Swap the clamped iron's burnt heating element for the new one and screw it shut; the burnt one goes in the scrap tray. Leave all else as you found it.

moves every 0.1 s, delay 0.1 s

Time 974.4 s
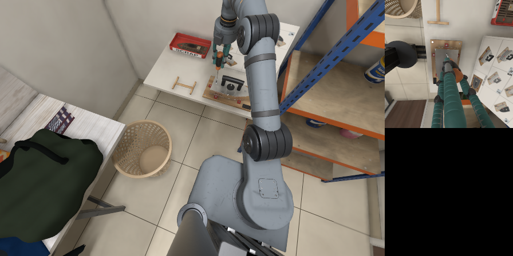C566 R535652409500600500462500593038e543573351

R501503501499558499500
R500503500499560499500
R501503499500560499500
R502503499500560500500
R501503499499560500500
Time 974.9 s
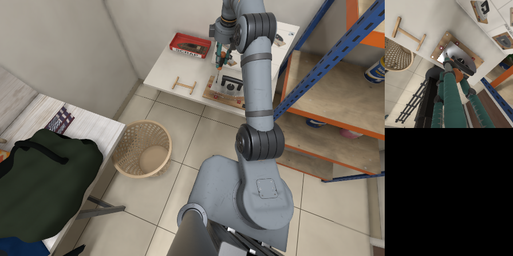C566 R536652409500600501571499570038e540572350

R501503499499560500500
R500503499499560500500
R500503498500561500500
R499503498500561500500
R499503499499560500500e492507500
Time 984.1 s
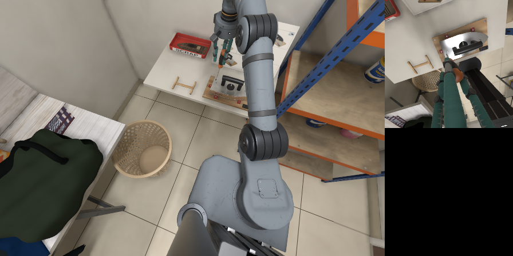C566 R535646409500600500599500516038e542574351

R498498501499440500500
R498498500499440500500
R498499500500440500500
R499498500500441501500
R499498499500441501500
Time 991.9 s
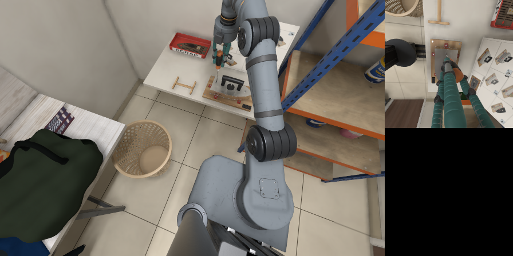C566 R535651409500600500454500589038e544576351

R500505500500504500500
R501503500500525500500
R502502501500547500500
R503502500499558500500
R503502500499561500500
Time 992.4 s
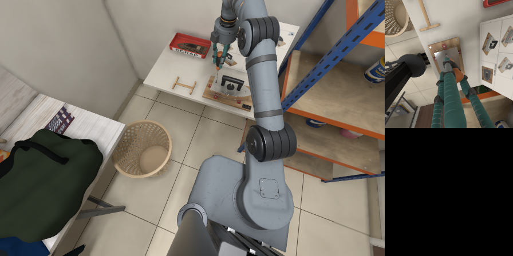C566 R536652410500600501510499599038e544576351

R502502499499561499500
R502502498500560499500e502500500
R502502497500560500500
R502502497500561501500
R501503497499561501500
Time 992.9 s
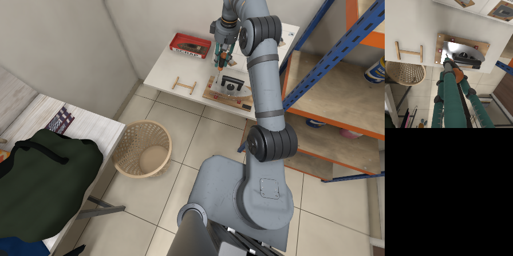C566 R537652409500600501594499533038e545574351

R499503497499560500500
R498503497499560500500
R498503497499560500500
R498503497499560501500
R498503497500560501500
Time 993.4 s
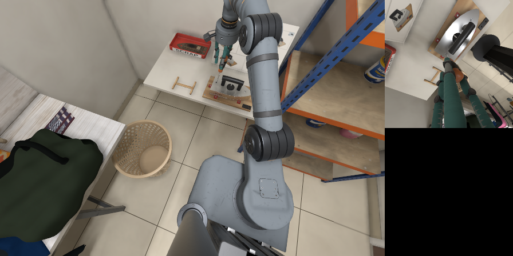C566 R537652408501600501578500437038e544573350

R497503498500560500500
R496503499499560500500
R496503500499559501500
R496503500500560501500
R497503500500560501500
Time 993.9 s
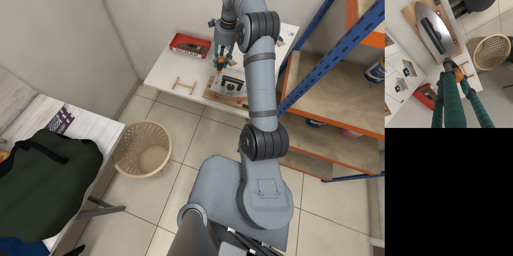C566 R536652407501600500478500403038e542571349

R496503501500560500500
R497503502500560500500
R497502502500556500500
R499496502500535500500
R500490501500508500500
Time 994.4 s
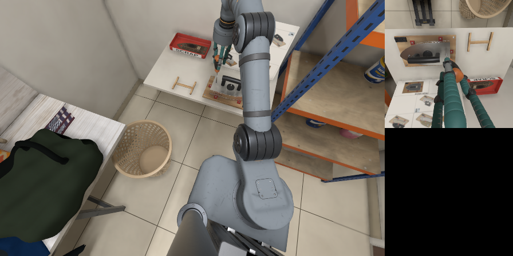C566 R535652408500600500404500472038e539572350

R501490500500477500500
R501494498500453500500
R501497499500442500500
R501498500500440501500
R502498500500440501500
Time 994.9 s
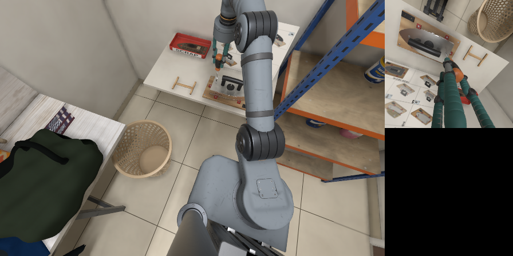C566 R535649407501600500451500413038e541571349

R503498500500440501500
R502498500500440500500
R501498501499441500500
R501498502499441500500
R501499502499440501500
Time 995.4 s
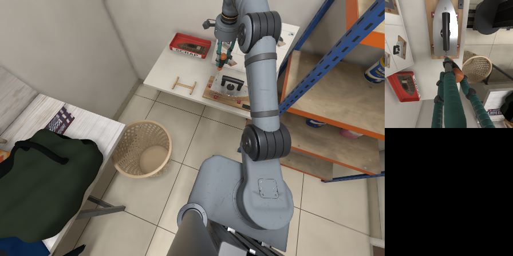C566 R536648408501600500557500418038e543572349

R501499502500440501500
R501498503500440501500
R500498503500440500500
R499498502500440500500
R498498502500440500500
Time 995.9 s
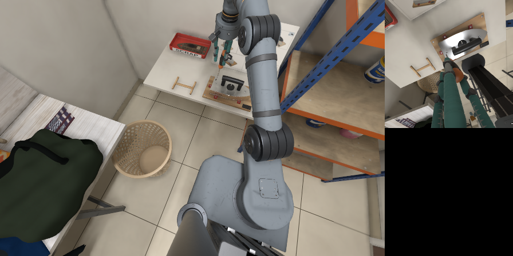C566 R536647409500600500600500504038e544574350

R498498502499440500500
R498498502499440500500
R497499502500440500500
R497499501500440500500
R497498500500440500500
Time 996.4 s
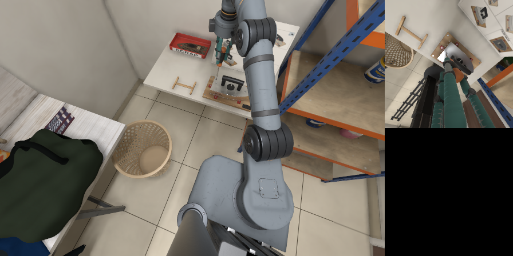C566 R535646410500600500539500592038e543577352

R497498500500440500500
R497498500500444500500
R499498499499465500500
R500499499499487500500
R500500500500498500500
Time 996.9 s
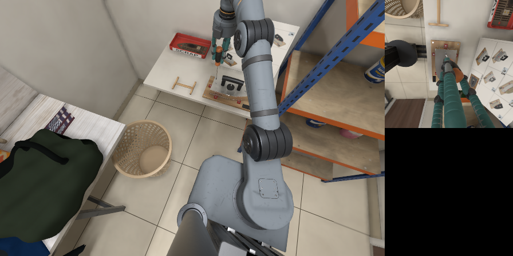C566 R534645410500600500455500589038e542577352

hold
hold
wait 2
R501502500
R503509499
R504516498
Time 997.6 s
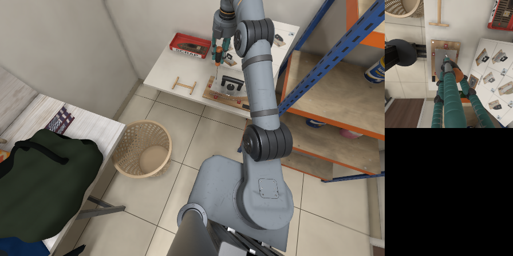C566 R534646410501600500454500589038e542577352

R503514499
R500508500
R499506500
R500506500500504500500
R502504501500525500500
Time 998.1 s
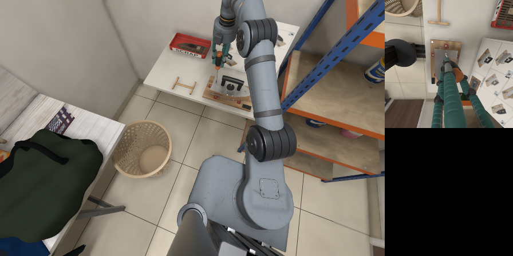C566 R535652410500600500455500589038e543577352

R503503501500547500500
R503502501500558499500e502503500
R503502500500560499500
R504502499500561500500
R504502498500561500500
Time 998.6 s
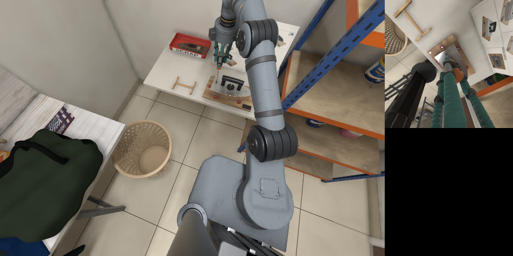C566 R536652410501600501543499590038e545577352

R502502497499560500500
R501502497499560500500
R500502496499560500500
R500502496500560500500
R499503496500560500500
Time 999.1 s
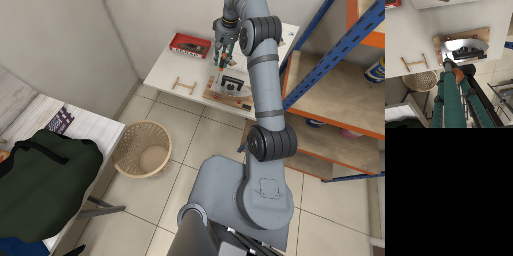C566 R537653409501600501599499511038e545575351

R499503496499560500500
R498503497499560501500
R497503497500560501500
R496503497500560500500
R495503498499560500500
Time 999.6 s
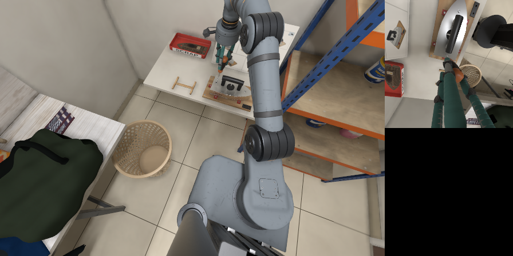C566 R537653407501600501543501410038e543571349

R496503500499560501500
R496503500500560501500
R496503501500560501500
R496503502500560500500e498504502
R496503503500560500500
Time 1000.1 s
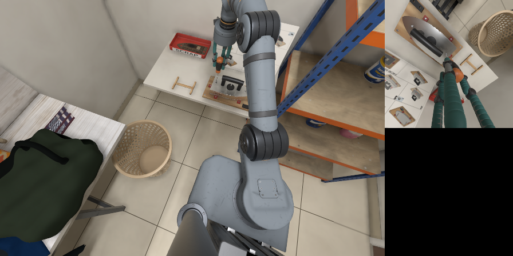C566 R535653407501600500437500422038e541572350

R498502503501556500500
R499496503501535501500
R499490502500509500500
R500490500500477500500
R501495498500452500500
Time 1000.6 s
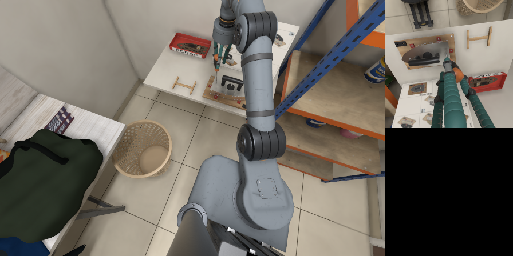C566 R534650408500600500405500469038e540571349

R503497498500442501500
R503498499500441501500
R503498499500440500500
R502498499500440500500
R502498500499440500500
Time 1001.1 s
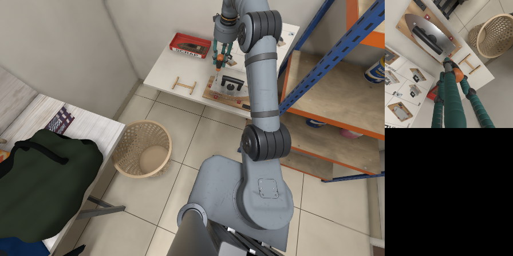C566 R535649407500600500471501404038e542570348

R503498502499440500500
R503498503500440501500
R502498503500440501500
R501498502500440500500
R500499503499440500500
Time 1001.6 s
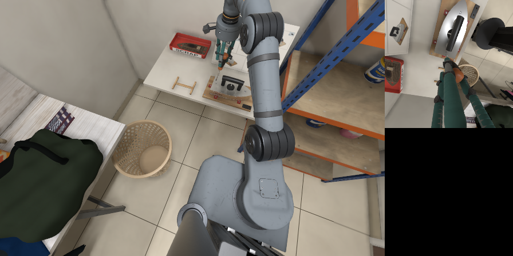C566 R537648408500600500574500433038e544572349

R500499503499440500500
R500498504500441500500
R498498503500440500500
R498498503500440500500
R497498503499440500500
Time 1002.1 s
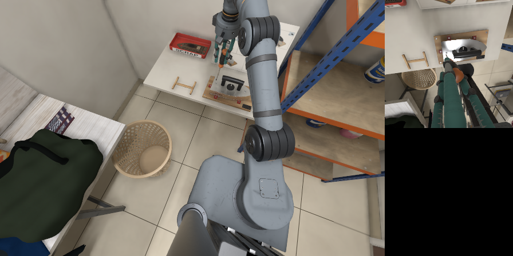C566 R536647410500600500593499537038e544575351

R497498502499440500500
R496499501500440500500
R497499500500440500500
R497498500500440500500
R496498500499444500500
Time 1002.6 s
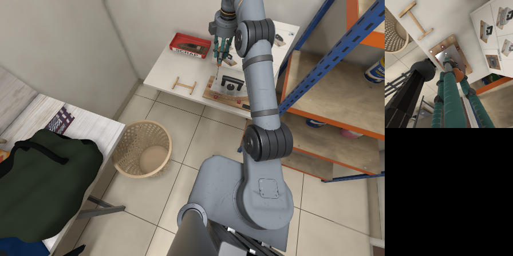C566 R535646411501600500507500600038e542578352

R497499500500465500500
R499500499500487500500
hold
hold
hold
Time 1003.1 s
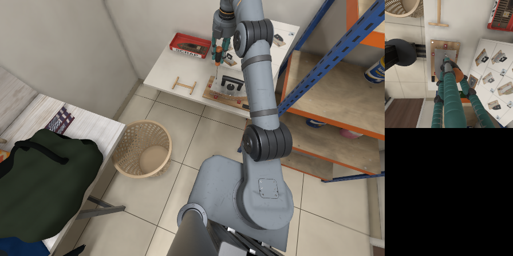C566 R534646411501600500454500589038e541578353

hold
hold
R502508498
R504516497
R503515498
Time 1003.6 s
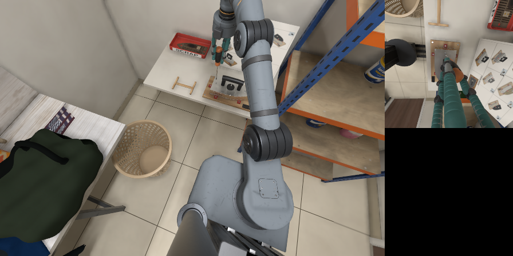C566 R534648410501600500454500589038e543577352

R501508500
R499506500
R499506500500504500500
R501503501500524500500
R503502501500546500500e503505502
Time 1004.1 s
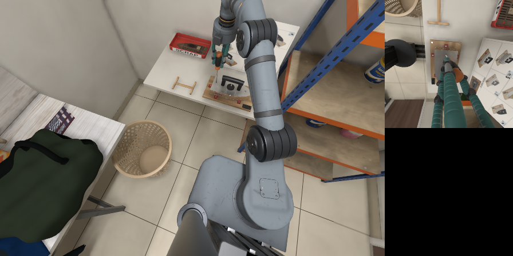C566 R535652410501600500460500592038e543577352

R504502501500556500500
R504502500500557500500
R503502499500558500500
R503502498500558500500
R502502498499558500500
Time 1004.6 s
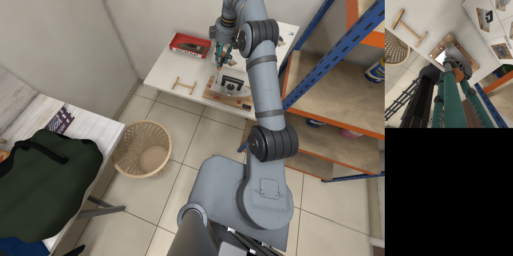C566 R536653410500600501550499587038e545577352

R502502497499558500500
R501501497500557500500
R500501496500557500500
R499501496500558501500
R499501496500558501500
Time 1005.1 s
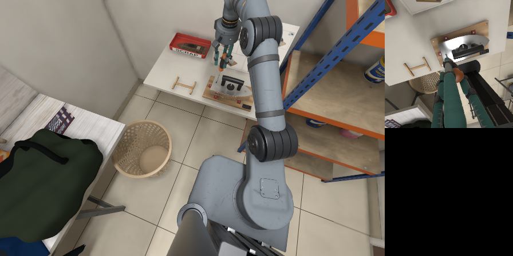C566 R537653409501600501599499486038e545574350

R499502497499558500500
R498502497499558500500e500501500
R497502497500558500500
R497502497500557501500
R496501499500557501500
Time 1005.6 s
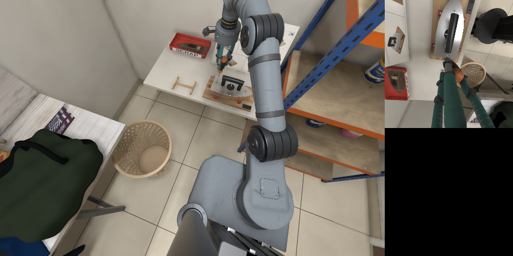C566 R537653407501600501534500406038e545572349

R495501500499558500500
R495501500500558500500
R496501500501554501500
R498501500501534501500
R499501501500513501500
